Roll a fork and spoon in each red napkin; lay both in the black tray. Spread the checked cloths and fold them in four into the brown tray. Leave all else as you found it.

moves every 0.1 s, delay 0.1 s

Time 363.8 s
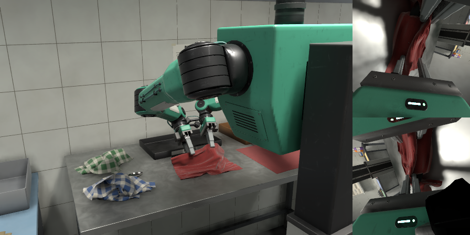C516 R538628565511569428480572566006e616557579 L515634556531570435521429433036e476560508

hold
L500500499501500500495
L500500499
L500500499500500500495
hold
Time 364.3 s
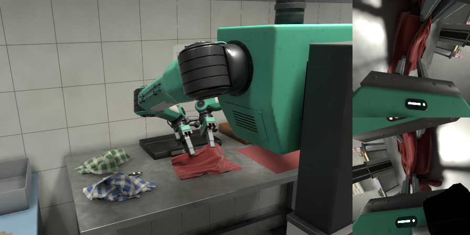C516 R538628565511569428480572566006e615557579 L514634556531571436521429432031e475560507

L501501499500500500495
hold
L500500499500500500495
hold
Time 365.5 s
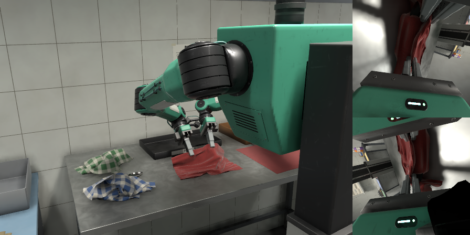C516 R538628565511569428480572566006e616557579 L515634556531570436521429433005e476559508

hold
hold
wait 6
R502496495496499499497 L502496494496500499500
R504493491492498497505e493500499 L504493488492499498500
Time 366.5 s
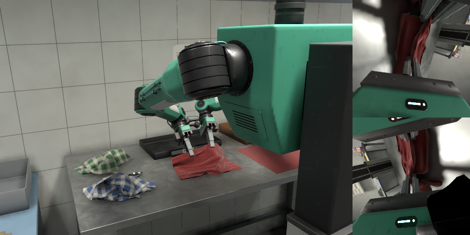C516 R538628565511568428480573566006e615557579 L515634555531570435521428433005e476559508

R504492489491498497505 L505492486491498497500
R503492490490498497500 L505491486491498497500
R504492490490498497500 L505491486490498497500
R504492489490498496500 L505491486490498497500
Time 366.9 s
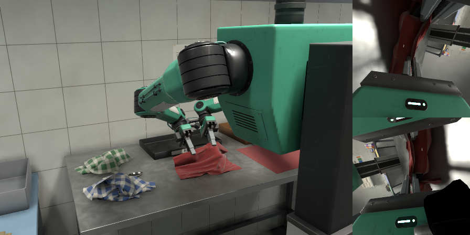C516 R540624561516557419482582554006e613558579 L517630550535559427519419444005e475561507

R504492489490498496500 L505491486490498496500
R504492489491498497500 L505491486491498496500
R504492489491498497500 L505491486491498496500
R504492490490498496500 L505491486490498496500e498502498
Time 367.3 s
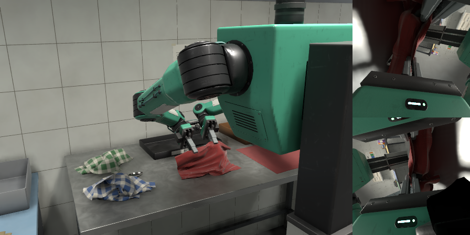C516 R541620557521544413484589542006e612561577 L519626544540546421516411457005e474563506

R504492490490498496500 L506491486490498497500e498496501
R504492490491498496500 L505491486490498497500e498492502
R504492490491498496500 L505491486491498496500e497490503
R504492490491498496500 L505491487491498496500e498492503
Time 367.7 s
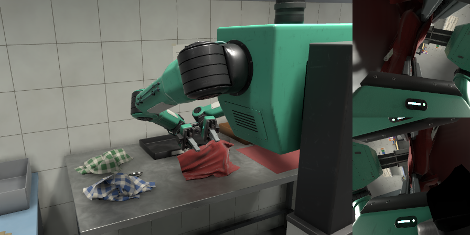C516 R543617553525530408489595528006e610564576 L521622539545531416512405471005e473562505

R504492490491498496500 L505491487491498496500e498493502
R504493490491498496500 L505491487491499496500e499493502
R503496493 L503495492494499498500e500496502
R501499497498499499500 L501498497
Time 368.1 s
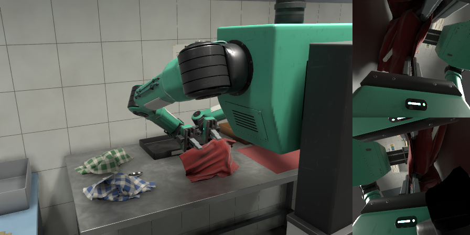C516 R544614549529517406493598516006e609567574 L523618534548519414508402482005e471558506

hold
hold
hold
hold
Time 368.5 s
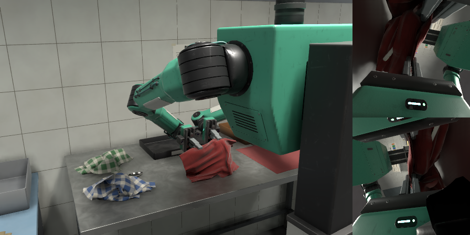C516 R544613548530515406493599514006e608567574 L523617534549517414508402484005e471558506

R501501499
L501501499
hold
L501500498
R501500499
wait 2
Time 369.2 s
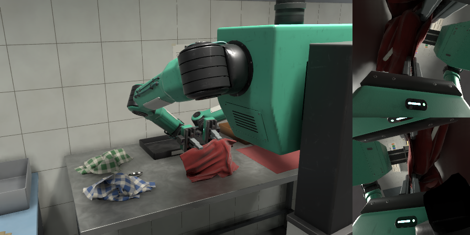C516 R545614549530515406493599514006e609567574 L523618534549517414508402484005e471558506

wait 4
L500500499500500500529
hold
hold
hold
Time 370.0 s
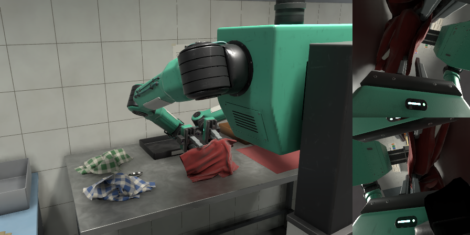C516 R545614548530515406494599514006e609567574 L523617534549517414508402484023e471558506

hold
hold
L500501501e506496505
L497500505e513485513
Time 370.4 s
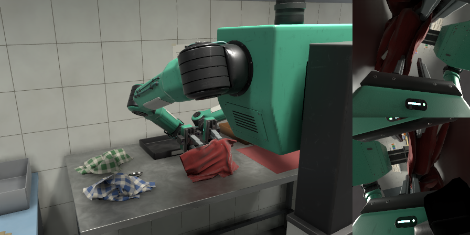C516 R545614549530515406494599514006e609567574 L523617534549517414508402484034e471558506

L494498509e519478518
L494498508e518481516
L497499504e511490508
Le504498502
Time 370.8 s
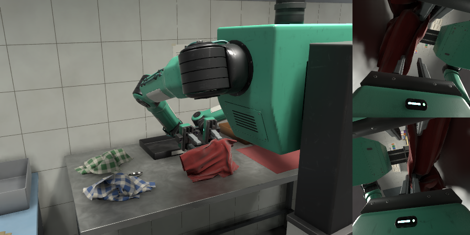C516 R545614549530515406494599514006e609567574 L521617537549517414508402484034e477551512

hold
hold
hold
hold
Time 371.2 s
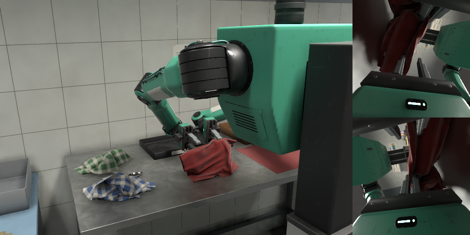C516 R545614549530515406494599514006e609567574 L521616537549518414508402484034e478550512

hold
L500504498500500500540
L500508498501500500540
L501508498501500500540
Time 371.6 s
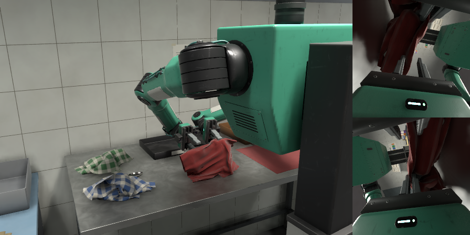C516 R545614549530515406494599514006e609567574 L521617537549518414508402484038e478550512

L500505499500500500535
L500503499
hold
hold
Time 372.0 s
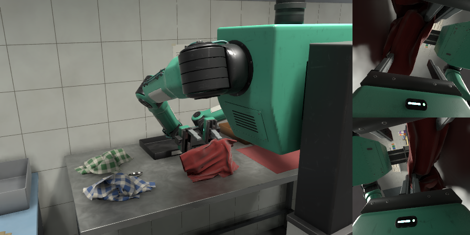C516 R545614549530515406494599514006e609567574 L521619537549518414507402484095e479552512

hold
hold
hold
hold
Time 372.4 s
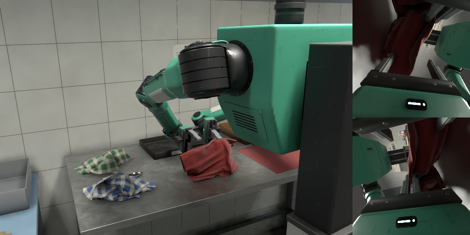C516 R545614549530515406494599514006e609567574 L521619537549518414507402484095e479552512

hold
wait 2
L499503501501496500500
L498506503501492499500
L497511503501489498500
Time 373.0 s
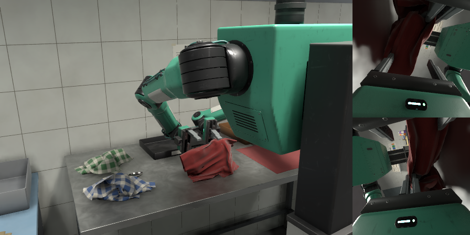C516 R545614549530515406494599514006e609567574 L521620538552518417508402483095e478553512

L499514500501487497500
L503512493501489498500e478515483
L506507487501494499500e478511483
L508503483e481508486
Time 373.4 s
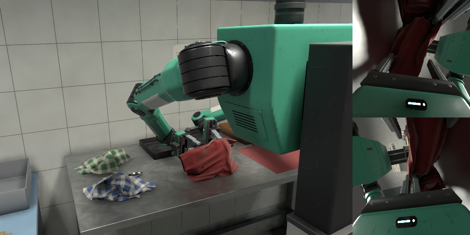C516 R545614549530515406494599514006e609567574 L521625537565517426507402484095e472558506

L509502481e483506487
L509501481e483507485
L509500481e485509485
L508498483e486509485
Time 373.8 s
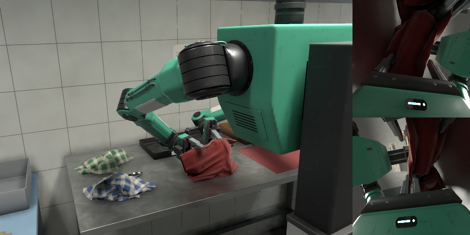C516 R545614549530515406494599514006e609567574 L524626529566517426507402483095e463560500

L506495487e488507487
L503489493
L500484499
L499485502
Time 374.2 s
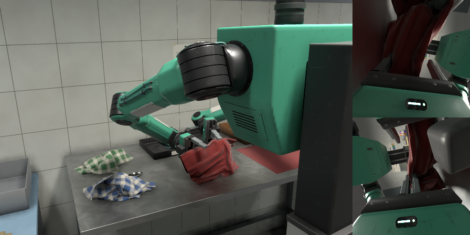C516 R545614548530515406494599514006e609567574 L526622525566517427508402483095e457563494

L499489501e497499498
hold
L500499499
hold
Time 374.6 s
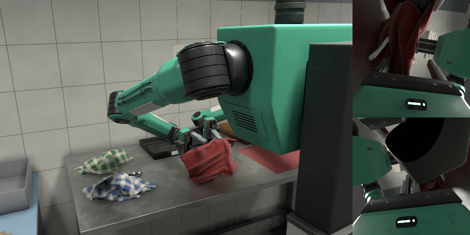C516 R545614549530515406494599514006e609567574 L526618526566517427507402484095e456561494

hold
hold
hold
hold
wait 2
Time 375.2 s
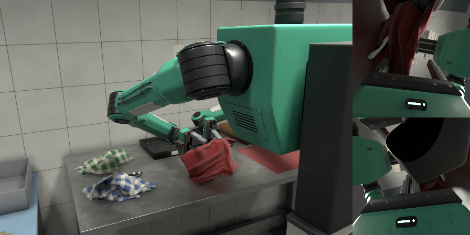C516 R545614548530515406494599514006e609567574 L526618526566517426507402484095e456561494

L498501503
L495501507500499500500
L493500511500498500500
L491500513
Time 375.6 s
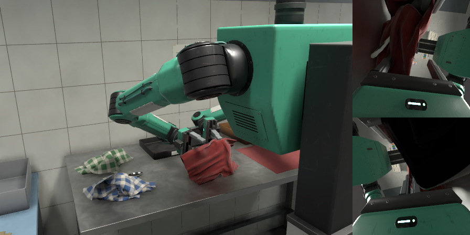C516 R545614549530515406494599514006e609567574 L524618528566517427508402484095e456561494

L490501515500498499500
L491502515500498499500
L495505516501497500500e512502508
L499507517501496500500
